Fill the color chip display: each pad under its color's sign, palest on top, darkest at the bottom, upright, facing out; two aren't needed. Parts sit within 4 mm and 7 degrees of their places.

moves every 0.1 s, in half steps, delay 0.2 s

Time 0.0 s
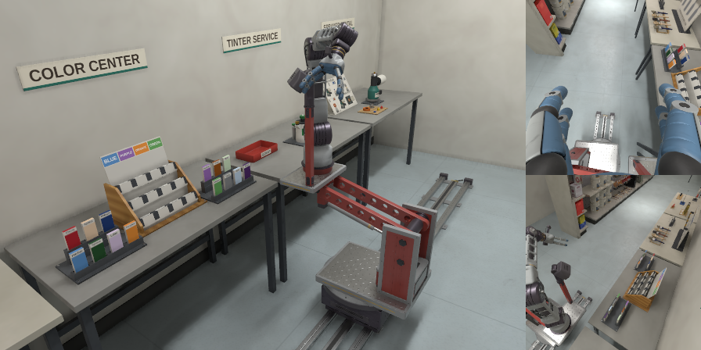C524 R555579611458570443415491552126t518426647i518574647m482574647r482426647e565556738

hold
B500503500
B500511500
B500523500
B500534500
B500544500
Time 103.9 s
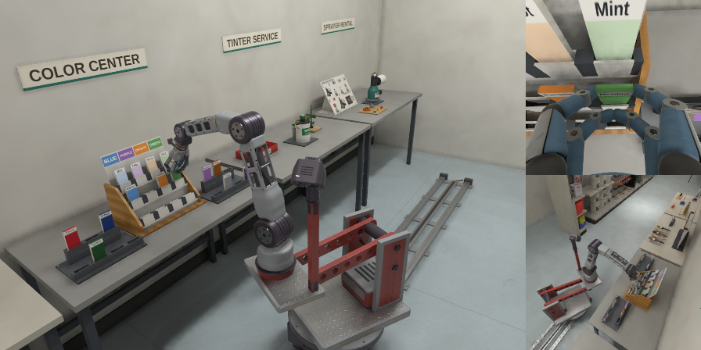C524 R387682679462588530562500579043t518473646i518532646m482505639r482495639e483609603

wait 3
Rt500518494i500472492m500489494r500512494
Rt499500500i500499500m500499500r500501500
Rt500499500i500500501m500501500r500499500
R500502500500500502500i500501500
Rt501500500
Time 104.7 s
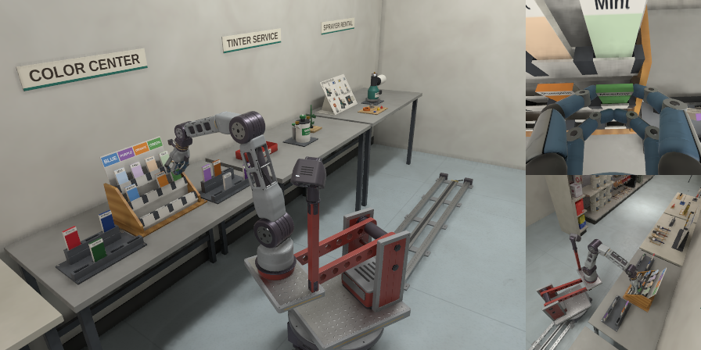C524 R387682679462588530562500579046t518471646i518533647m482506640r482494640e484609603

R500498500m500501500r500500499
R504484497t500496500i500503500m500505501r500495501
R511466496t499491499i500508499m500517504r500483504
R528454495502500502500t499492500m500522505r500477505
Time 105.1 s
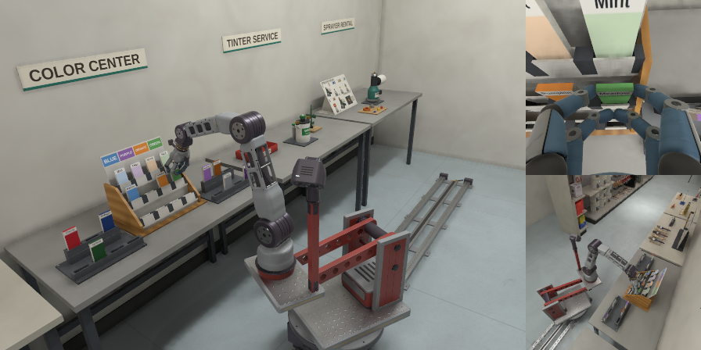C524 R387682679462587530562500579048t519470646i518535647m482507640r482493640e484609603

R546456498503500504500t500497501i500503500m500520505r500480505
R567472515505500507500t500501501i500499501m500513503r500487503
R581496537510500510500t500503500i500497500m500507501
R582516551513500514500i500497500r500497500
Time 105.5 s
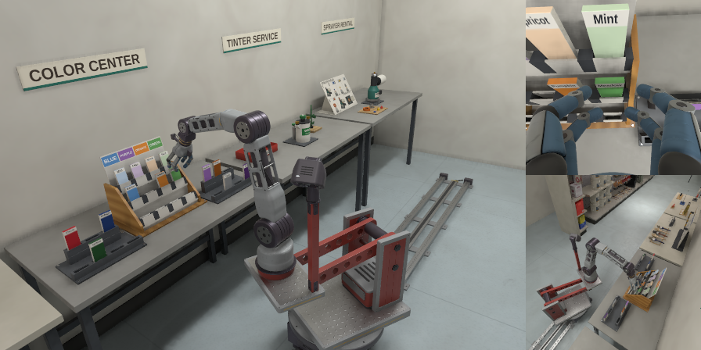C524 R395673679460586531562500579063t518462647i518541646m482530646r482470646e492607597

R577530558513500518500i500497500m500502500r500498500
R571538561513500518500i500497500
R569538559513500514500i500497500
R558536553510500508500
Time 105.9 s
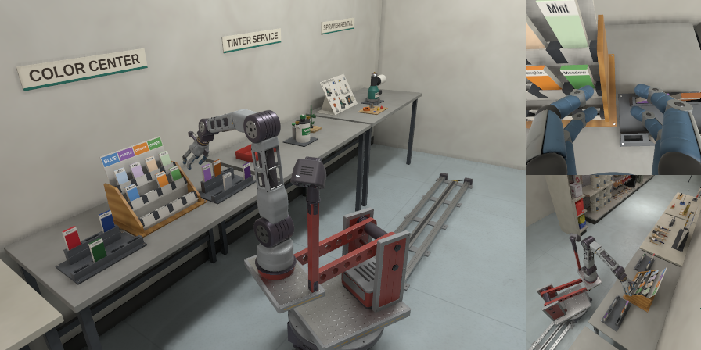C524 R411677690450578538561501579057t518465647i518538647m482534646r482466646e499606593

R547534547507500505500
R530530533
R516524520502500502500
R506514511
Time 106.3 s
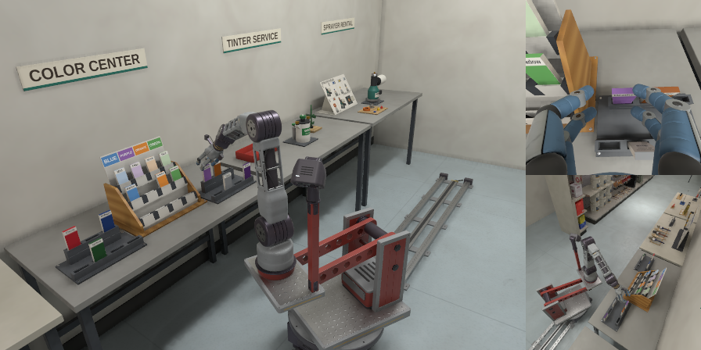C524 R422683700445572543561500579055t518465647i518536647m482534646r482466646e499606595

R503506506
R500502502
hold
hold
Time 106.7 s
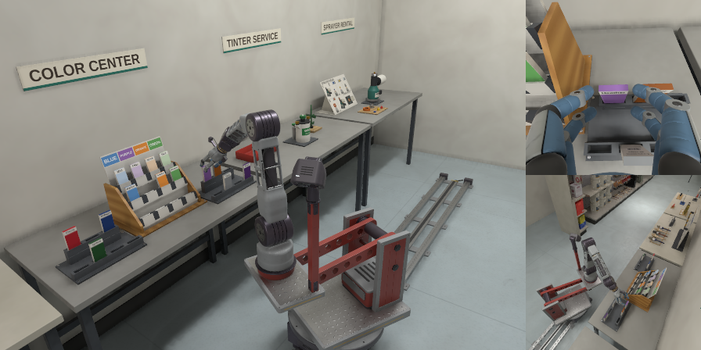C524 R424687703445571543561499579055t518465647i518536647m482534646r482466646e498606598

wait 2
R496510501
R492522503
R491528506
R491526506
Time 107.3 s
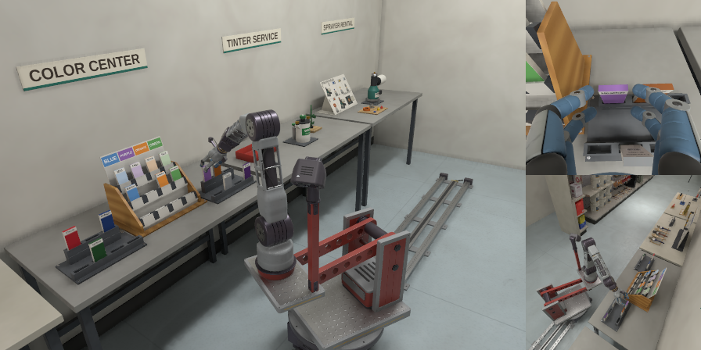C524 R424688704445571543561499579055t518465647i518536647m482534646r482466646e498606599

R493522505
R497514505
R498506502
hold
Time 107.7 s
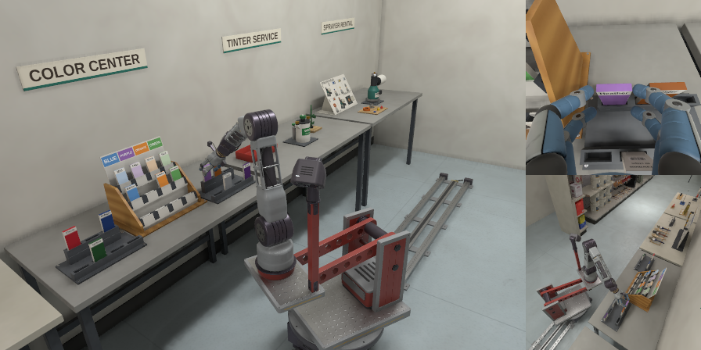C524 R422693705445571543561499579055t518465647i518536647m482534646r482466646e496607602

hold
hold
hold
Rt500503500i500496500m500497500r500503500
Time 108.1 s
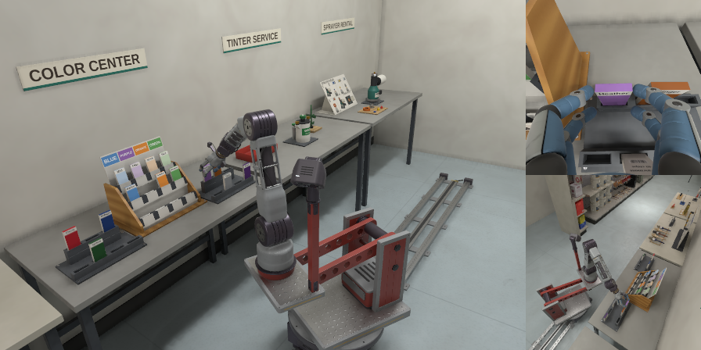C524 R422694705445571543561499579055t518465647i518535647m482534646r482466646e496607602

R500500500498500498500t500507500i500493500m500493500r500507500
Rt500510500i500490500m500490500r500510500
Rt500511500i500493500m500489500r500511500
Rt500501500i500498500m500495500r500505500
Rt500512496i500479494m500485495r500515495
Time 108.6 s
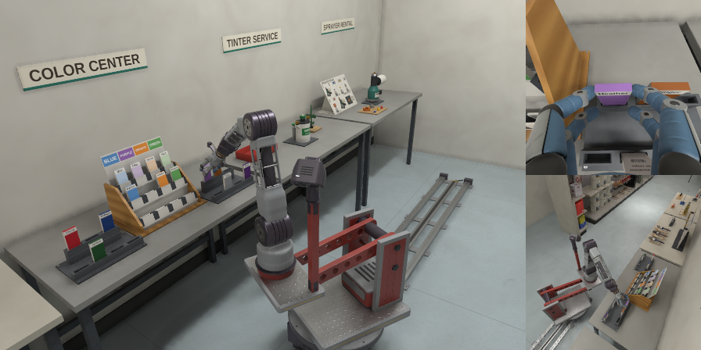C524 R422694705445572543561500579047t518469647i518532647m482529647r482471647e496607603

R500500500500502498500t500524490i500461484m500471486r500529486
R500498500t500534484i500452475m500463478r500537478
R500480500t500533485i500453476m500475485r500525485
R502462498t500535485i500450475m500479489r500521489
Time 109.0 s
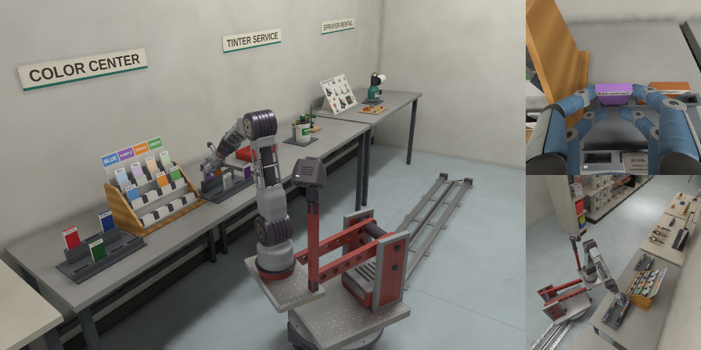C524 R422694705446573543562499578043t518471646i518531647m482506639r482494639e496607602

R507446485m500479489r500521489
R506438466
R488442443498500498500
R465452427497500496500
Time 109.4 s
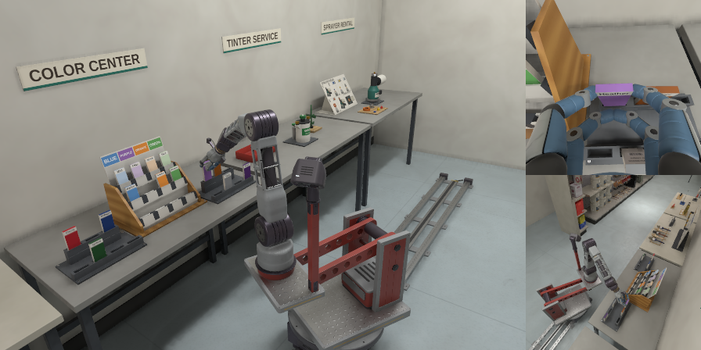C524 R423685703446573543562499578043t518472646i518531646m482505640r482495640e499606596

R444464422495498495500
R435472426495498493500
R429478427492500491500
R427478427492500491500
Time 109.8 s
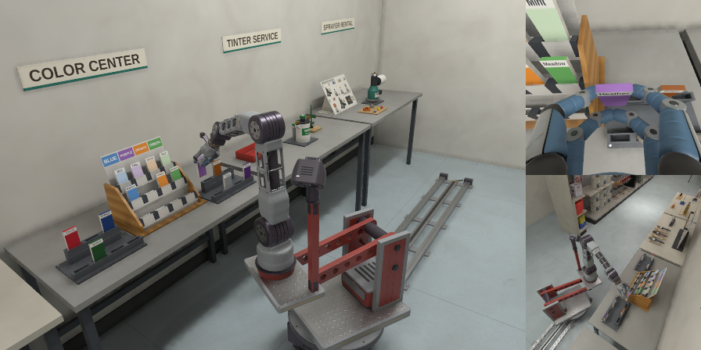C524 R414676687448575541562499579043t518472646i518531646m482505640r482495640e502605588

R425480430492500491500
R425480430492500491500
R425480430490500492500
R425480430490500492500
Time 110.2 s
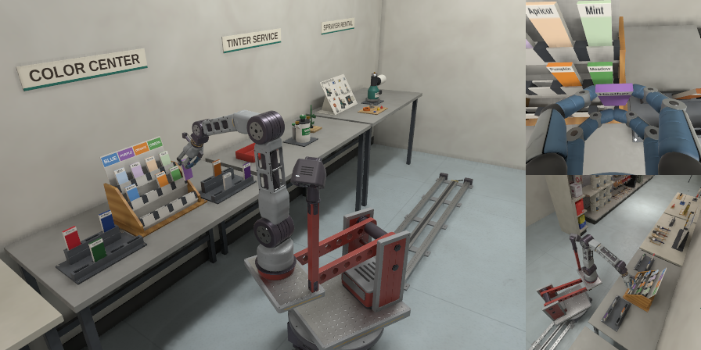C524 R399671672454581537562499579043t518472646i518531646m482505640r482495640e500606590

R425480430492500491500
R423482432493500493500
R420488437493500493500
R418496447495500495500
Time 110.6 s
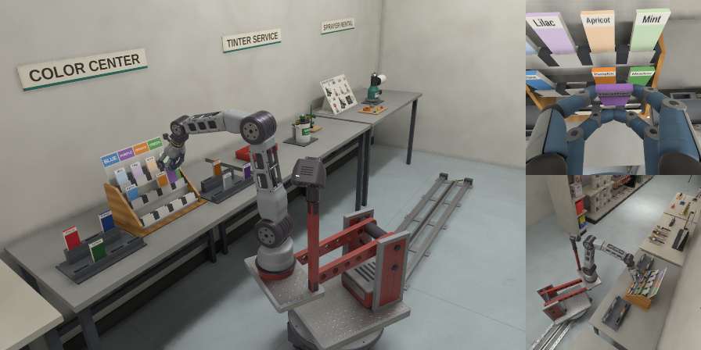C524 R385667658459585533562499579043t518472646i518531646m482505640r482495640e493606592

R420510469495498497500
R430522492
R450526507
R469518511
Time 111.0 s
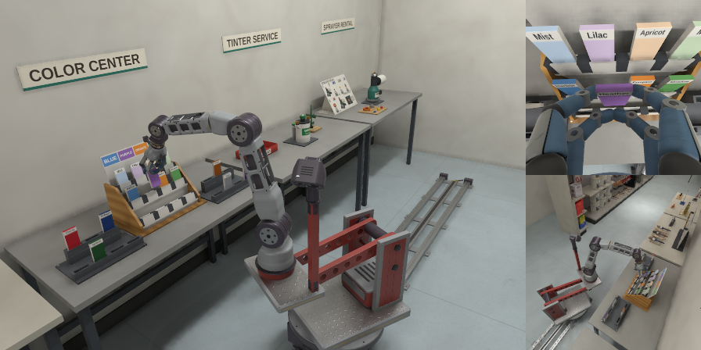C524 R366668647463588529562500579043t518472646i518531646m482505640r482495640e476610597

R485510509
R494506503
R498502502
hold
